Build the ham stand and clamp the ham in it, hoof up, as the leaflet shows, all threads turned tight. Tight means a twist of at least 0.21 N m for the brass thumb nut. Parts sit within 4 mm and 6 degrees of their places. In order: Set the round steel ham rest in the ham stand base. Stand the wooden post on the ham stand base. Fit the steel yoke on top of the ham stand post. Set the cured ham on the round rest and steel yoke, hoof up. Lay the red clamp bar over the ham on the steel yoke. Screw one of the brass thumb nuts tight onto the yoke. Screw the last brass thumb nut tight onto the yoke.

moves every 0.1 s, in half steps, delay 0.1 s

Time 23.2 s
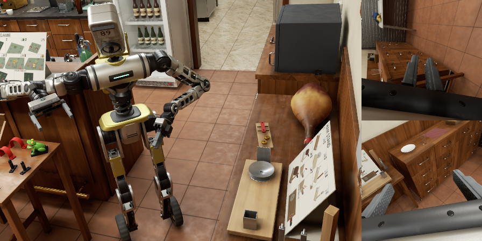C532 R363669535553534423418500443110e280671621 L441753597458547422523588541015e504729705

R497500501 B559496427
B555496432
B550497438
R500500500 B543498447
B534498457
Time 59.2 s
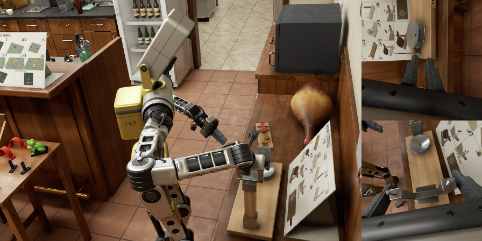C532 R539707497522573565595499469108e455668452 L525753599562547438467588534015e447729690

R489464469
R485456460
R484452457
R487460464
R493474477
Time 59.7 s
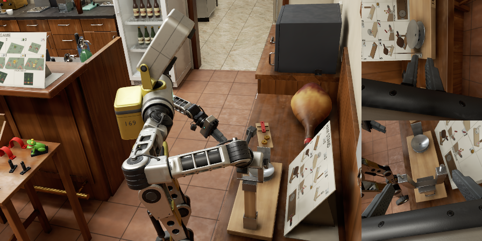C532 R536697488522573565595499469108e453667453 L525753599562547438467588534015e447729690

R496486488
hold
hold
hold
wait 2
R500502500
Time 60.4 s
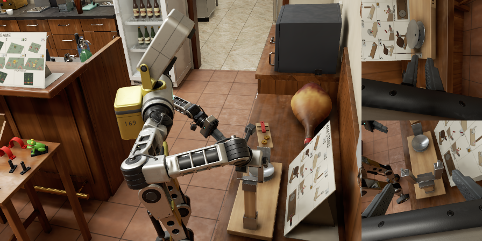C532 R535693485522573565595499469108e452667453 L525753599562547438467588534015e447729690

hold
hold
hold
R498494503503502499500
R494486510504508498500
R490474520506518494500
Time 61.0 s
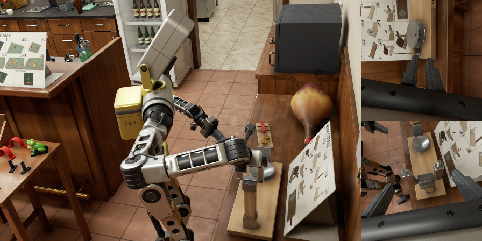C532 R535693485523572565595499467108e452667453 L525753599562547438467588534015e447729690

R487464528508524491500
R493458531512528489500
R499456532513532487500
R510458532513534487500e454496516
R520460532513534487500
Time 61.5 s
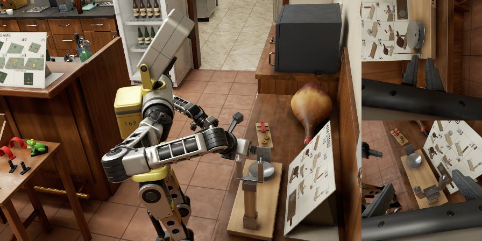C532 R533682493546563562583495444108e438662457 L525753599562547438467588534015e447729690

R532466527513534487500
R541472525513534487500
R552476523513534487500
R562478522513534487500
R570482520513536487500
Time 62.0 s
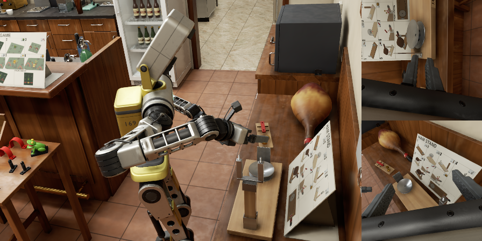C532 R544674500571549550560494420108e434659459 L525753599562547438467588534015e447729691

R571484519513536487500
R563484516512530489500e542414524
R555486513509526489500
R543490510507518493500
R529494511503512495500
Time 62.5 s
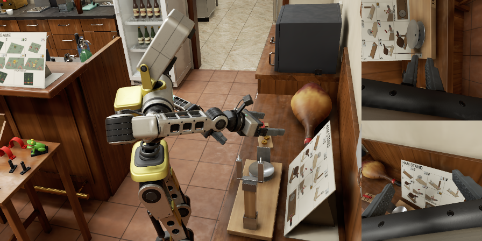C532 R561670505587537532535499406108e444637465 L525753599562547438467588534015e447729690

R517496503503508495500
R506500501501502498500
hold
hold
hold
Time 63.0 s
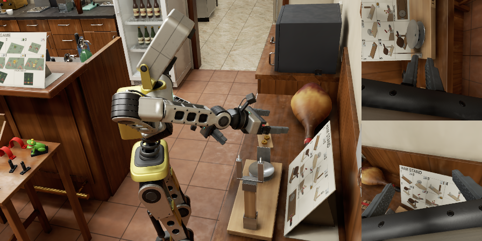C532 R564670506589534529531500405108e449625474 L525753599562547438467588534015e447729690

B497500505
B490500516
B480500530
R496498502 B471499543
B464498555
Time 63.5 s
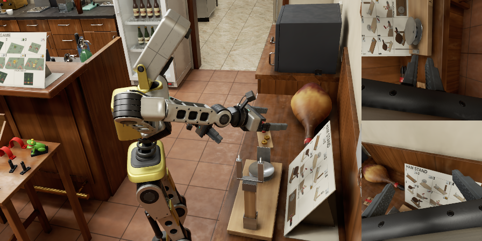C532 R563670514587535535537500407108e450625474 L519753604566548442465588532015e438729690

R499498502 L499500502 B459497564
L499500502 B455497570
B453497574
B454497574
B456497570
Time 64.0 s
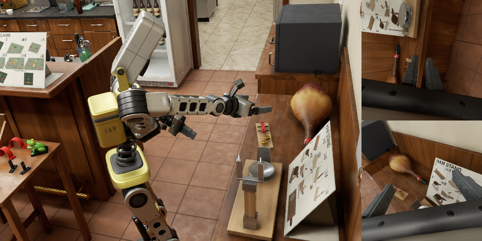C532 R552669542576535555559500419108e454625475 L487753618579547460458588522015e389728682

B459497564
B464498556
B472499545
R503502499 B480499532
B489500518
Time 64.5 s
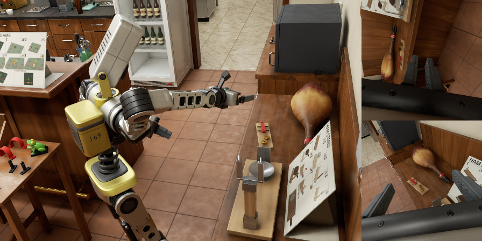C532 R539669562562534570575500434108e457625476 L459753622585547478455588513015e347728663

L503500499 B498500507
R501500498 L503500499 B508500505
B518500511
B528501520
B536501527
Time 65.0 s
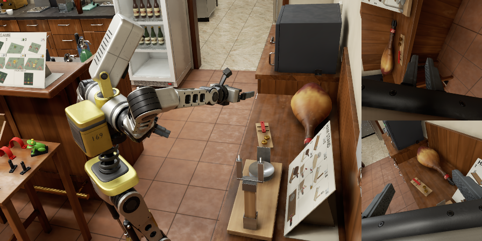C532 R542669569559534573578500437108e462626478 L459753626586547482454588511015e344729660

R501502506 B543501533
B550502538
B557502542
B562502545
B566503548
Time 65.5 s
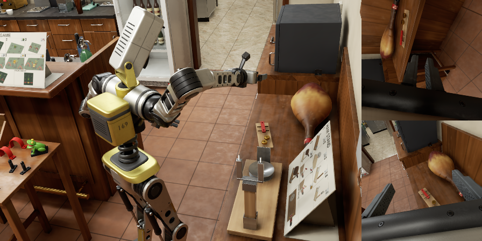C532 R561669606549534580586500448108e492625503 L471753651588547494453588505015e351729668

R502500501 B568504550
B569504551
B568503551
B566503550
L498500499 B563503547
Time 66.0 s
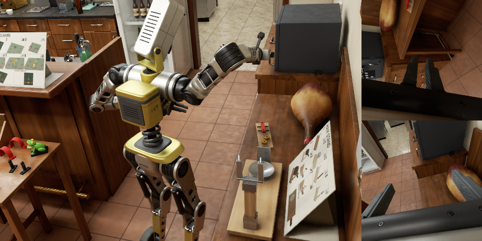C532 R579670660532535588594500466108e530625546 L482753687587548511453588495015e361728681

B559502544
B554502540
B547502535
B539501529
B531500523
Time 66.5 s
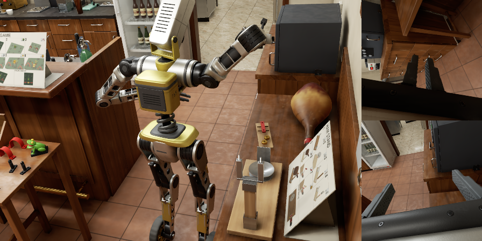C532 R585670706519535592598500480108e556625587 L485753718585548524454588488015e367728693

B522500516
R500500496 L501500498 B512500509
R499498494
B500500496
B500500488
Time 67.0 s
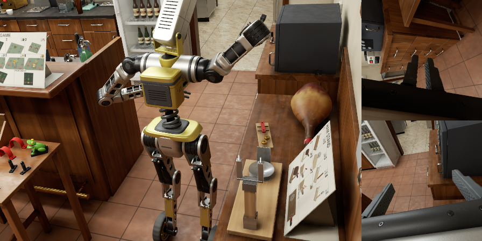C532 R586670717515535593599500484108e563625601 L486754726584548527454588486015e369729697

B501500481
B502500475
B502500469
R501500498 B503500463
B503500457
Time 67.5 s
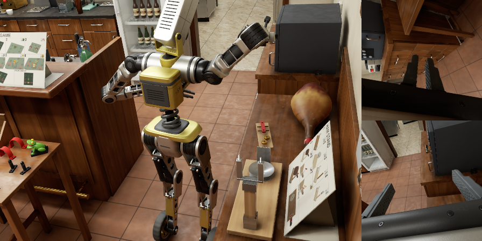C532 R592670707523535591597500475108e559626593 L493753724586547520453588491015e373729705

L503500499 B503500451
B503500446
B503500441
B503500437
B503500432
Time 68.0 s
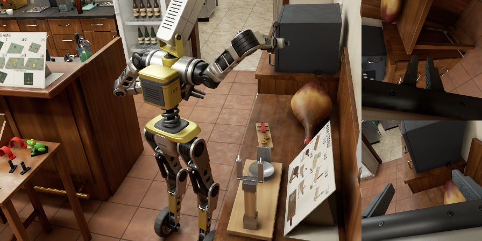C532 R602670681541534585590500457108e548626578 L509754718588547502453588500015e387729723

R499500497 B504500428
B504499425
R500500500500502500500 B504499422
B504500420
B504500418
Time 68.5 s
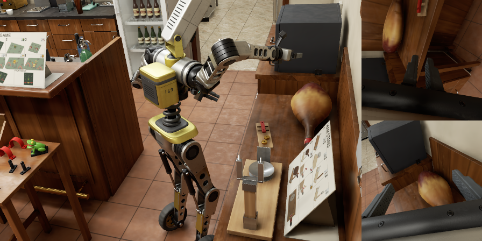C532 R608670643563534569574500433108e527625559 L529753705585548477454588513015e412729743

B505500416
R501500498 B505500415
B504500415
B504499416
B505499417
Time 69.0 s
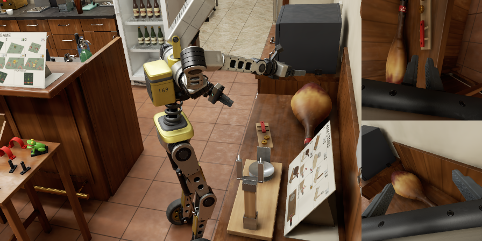C532 R601670601582534546549500413108e498625547 L545754684574547452461588527015e446729757

B505500418
B504500420
B504500422
B504499425
B504500428
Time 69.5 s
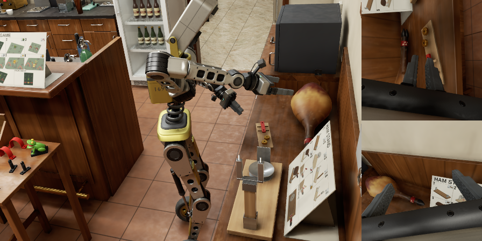C532 R582669564592534519520500402108e468625543 L554753660556547432471588538015e482729759

B503500432
B503500436
B503499441
B503500446
R502500501 B503500452
